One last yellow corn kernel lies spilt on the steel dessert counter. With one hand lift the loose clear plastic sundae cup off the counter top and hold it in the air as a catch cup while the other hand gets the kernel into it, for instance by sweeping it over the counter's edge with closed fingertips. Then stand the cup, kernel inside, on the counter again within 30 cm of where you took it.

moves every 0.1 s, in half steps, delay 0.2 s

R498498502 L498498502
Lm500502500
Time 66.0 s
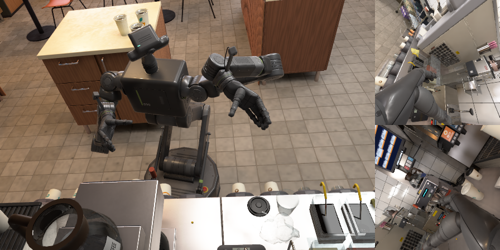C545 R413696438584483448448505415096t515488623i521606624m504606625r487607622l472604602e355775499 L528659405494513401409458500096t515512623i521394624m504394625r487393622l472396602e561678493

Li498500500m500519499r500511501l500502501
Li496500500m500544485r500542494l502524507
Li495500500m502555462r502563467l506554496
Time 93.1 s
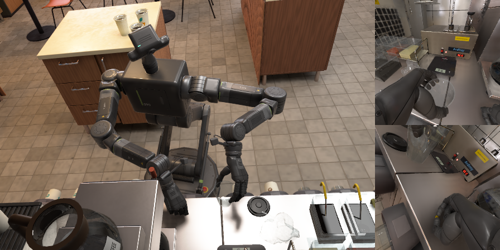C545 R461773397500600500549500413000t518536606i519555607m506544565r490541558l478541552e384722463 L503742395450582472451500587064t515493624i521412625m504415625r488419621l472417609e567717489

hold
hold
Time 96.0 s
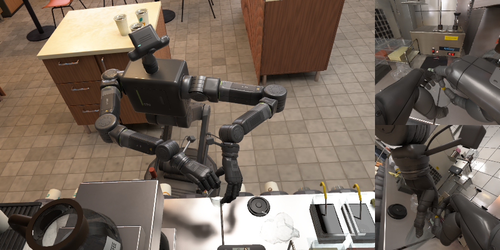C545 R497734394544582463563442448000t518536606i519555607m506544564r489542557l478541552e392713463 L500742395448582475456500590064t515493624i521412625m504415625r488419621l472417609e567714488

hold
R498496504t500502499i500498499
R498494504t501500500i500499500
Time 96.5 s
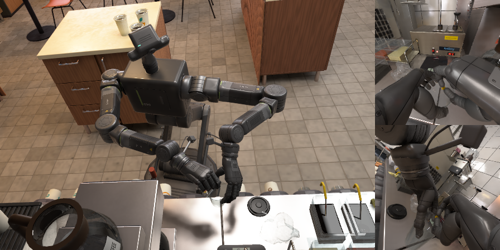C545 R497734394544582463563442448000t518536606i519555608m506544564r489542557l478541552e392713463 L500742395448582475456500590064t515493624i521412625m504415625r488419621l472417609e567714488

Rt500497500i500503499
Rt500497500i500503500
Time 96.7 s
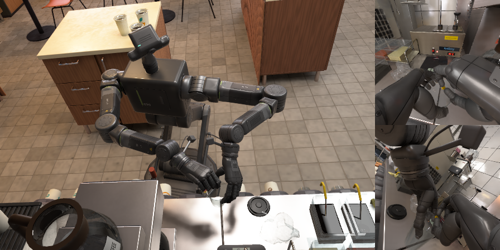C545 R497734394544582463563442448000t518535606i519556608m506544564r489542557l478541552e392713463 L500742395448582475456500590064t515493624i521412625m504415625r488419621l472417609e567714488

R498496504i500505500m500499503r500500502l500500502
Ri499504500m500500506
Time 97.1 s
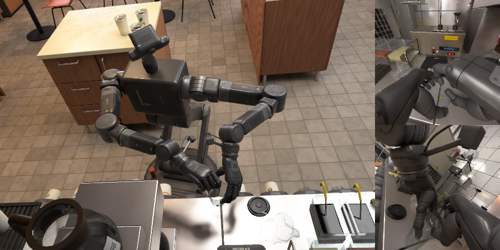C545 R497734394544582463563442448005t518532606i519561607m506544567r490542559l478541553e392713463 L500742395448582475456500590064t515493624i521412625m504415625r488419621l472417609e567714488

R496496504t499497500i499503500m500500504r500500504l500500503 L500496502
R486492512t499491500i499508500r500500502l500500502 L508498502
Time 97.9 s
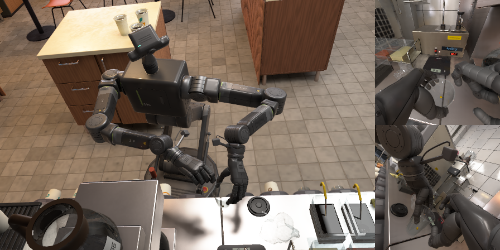C545 R489730402544582463563442448031t516515608i516579609m506544574r490541566l479539559e379710463 L507744394448582475456500590064t515493624i521412625m504415625r488419621l472417609e567721491

R453488553e444482507 L520540500
R463494543 L508532502
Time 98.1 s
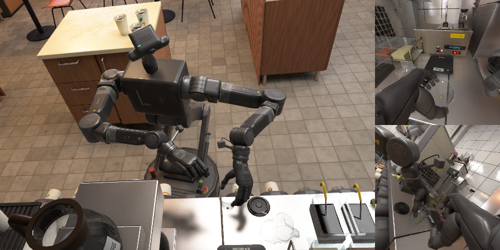C545 R483729408544581463562442448032t516514608i515579609m506544574r490541566l479539559e372709463 L511748394448582475456500590064t515493624i521412625m504415625r488419621l472417609e567725493

R473496533 L504522502
R484496520 L500510502
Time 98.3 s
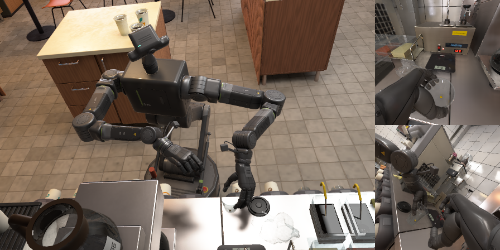C545 R480728412544582463562442448032t516514608i515579609m506544574r490541566l479539559e367709464 L512751394448582475456500590064t515493624i521412625m504415625r488419621l472417609e567727494

L500504502
hold
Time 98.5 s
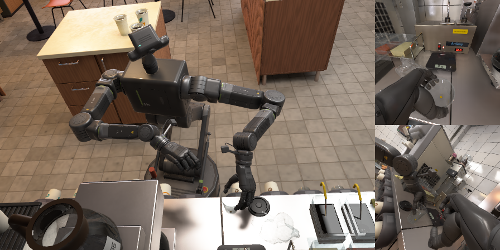C545 R478728414544582463563442448032t516514608i515579609m506544574r490541566l479539559e365709464 L512753394448582475456500590064t515493624i521412625m504415625r488419621l472417609e567728495

hold
L498498502
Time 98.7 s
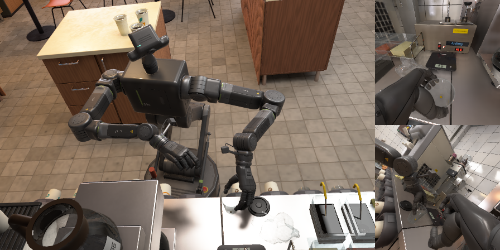C545 R478728414544582463563442448032t516514608i515579609m506544574r490541566l479539559e365709464 L512753394448582475456500590064t515493624i521412625m504415625r488419621l472417609e567728495

Lt500497500i500502500m500502500
L498500502t499500500i499500500m500501500
Lt500501500i500499500m500499500r500499500l500499500
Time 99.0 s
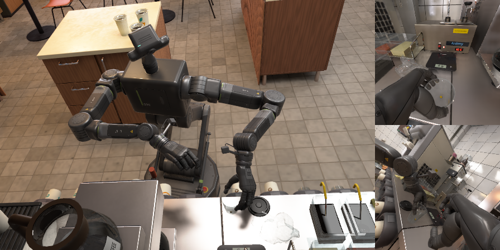C545 R478728414544582463563442448032t516514608i515579609m506544574r490541566l479539559e365709464 L512753394448582475456500590065t515493624i521412625m504415625r488419621l472417609e567728495

L498498502t500501500i500498500m500498500r500498500l500498500
L498496502t500502500i500497500m500497500r500497500l500497500
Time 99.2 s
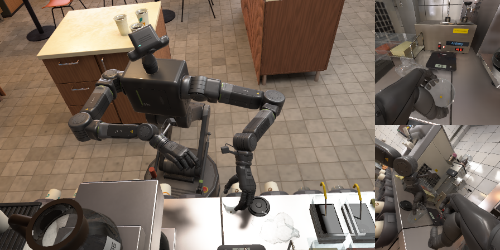C545 R478728414544582463563442448032t516514608i515579609m506544574r490541566l479539559e365709464 L512753394448582475456500590066t515494624i521411625m504415625r488419621l472417609e567728495

L498494502t500503500i500497500m500497500r500496500l500497500
L502488504t500508500i500492500m500491500r500487500l500489497
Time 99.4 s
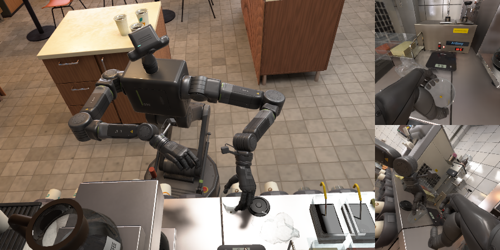C545 R478728414544582463563442448032t516514608i515579609m506544574r490541566l479539559e365709464 L512753394448582475456500590070t515495624i521409625m504412625r488417621l472414609e567728495

L508478508t500512500i500491501m500487500r500485500l500485495
L518464512t500511500m500488500r500485500
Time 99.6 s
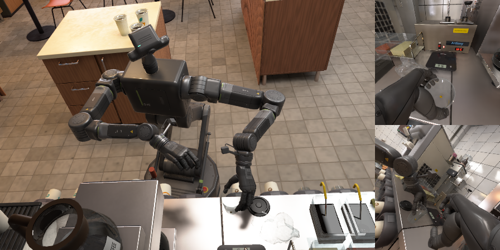C545 R478728414544582463563442448032t516514608i515579609m506544574r490541566l479539559e365709464 L512753394448582475456500590075t515498624i521406625m504410625r488412622l472411609e567728495

L526448515i500496500
L532432517l500498499
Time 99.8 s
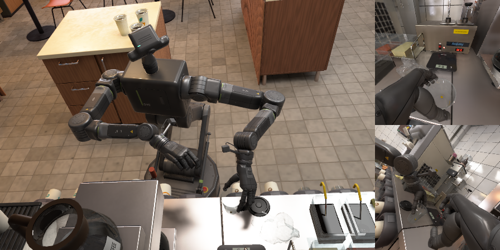C545 R478728414544582463563442448032t516514608i515579609m506544574r490541566l479539559e365709464 L514750395448582475456500590092t515507624i521399626m504400625r488401622l472400605e567729496

L536418521
L536412521
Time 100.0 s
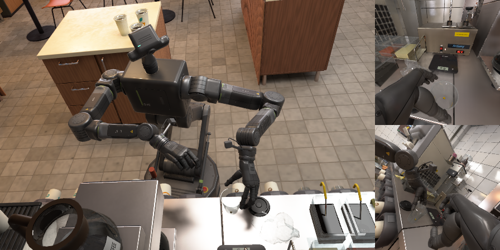C545 R478728414544582463563442448032t516514608i515579609m506544574r490541566l479539559e365709464 L517745396448582475456500590096t515509624i521398626m504398625r488398622l472399604e567731497

L533416521
L528426517
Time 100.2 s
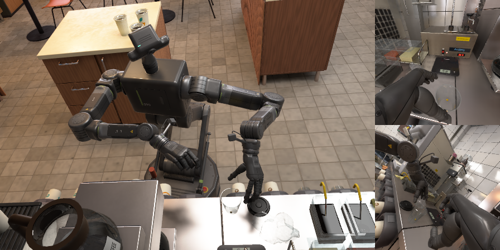C545 R478728414544582463563442448032t516514608i515579609m506544574r490541566l479539559e365709464 L522735398448582475456500590096t515509624i521398625m504398625r488398622l472398604e567731497

L522442513
L514460510
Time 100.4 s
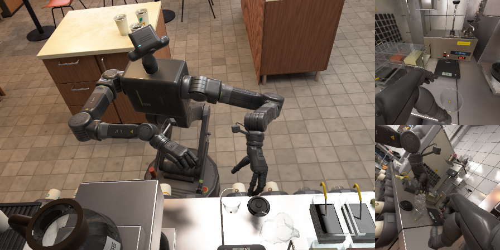C545 R478728414544582463563442448032t516514608i515579609m506544574r490541566l479539559e365709464 L524730399448582475456500590096t515509624i521398625m504398625r488398622l472398604e567730496

L504478506
hold
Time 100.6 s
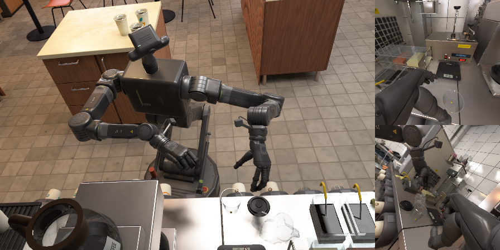C545 R478728414544582463563442448032t516514608i515579609m506544574r490541566l479539559e365709464 L526725400448582475456500590096t515509624i521398625m504398625r488398622l472398604e567729495

hold
hold
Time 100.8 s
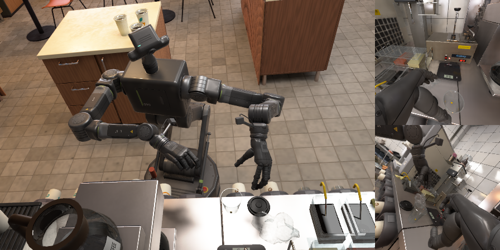C545 R478728414544582463563442448032t516514608i515579609m506544574r490541566l479539559e365709464 L526725400448582475456500590096t515509624i521398625m504398625r488398622l472398604e567729495

hold
hold
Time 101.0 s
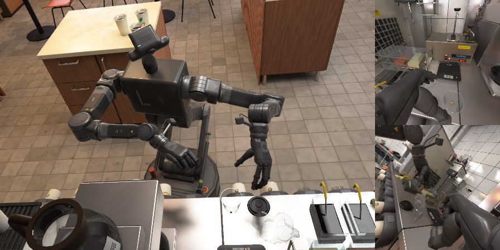C545 R478728414544582463563442448032t516514608i515579609m506544574r490541566l479539559e365709464 L526725400448582475456500590096t515509624i521398625m504398625r488398622l472398604e567729495

hold
hold
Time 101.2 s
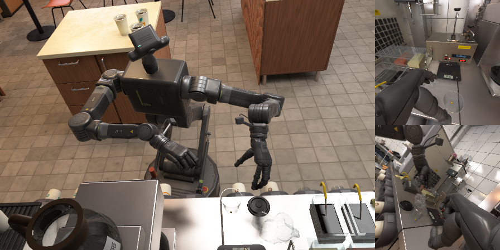C545 R478728414544582463563442448032t516514608i515579609m506544574r490541566l479539559e365709464 L526725400448582475456500590096t515509624i521398625m504398625r488398622l472398604e567729495

hold
hold
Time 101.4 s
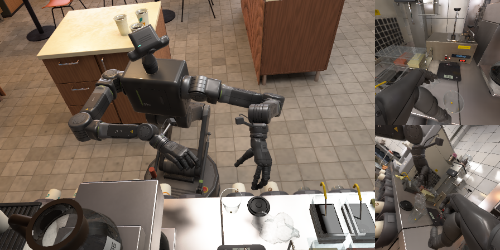C545 R478728414544582463563442448032t516514608i515579609m506544574r490541566l479539559e365709464 L526725400448582475456500590096t515509624i521398625m504398625r488398622l472398604e567729495

hold
hold
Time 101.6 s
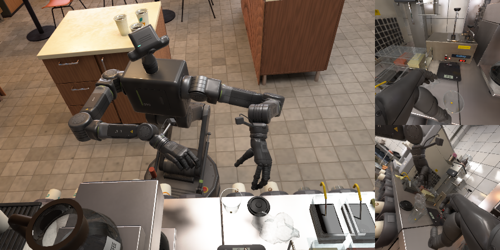C545 R478728414544582463563442448032t516514608i515579609m506544574r490541566l479539559e365709464 L526725400448582475456500590096t515509624i521398625m504398625r488398622l472398604e567729495

done
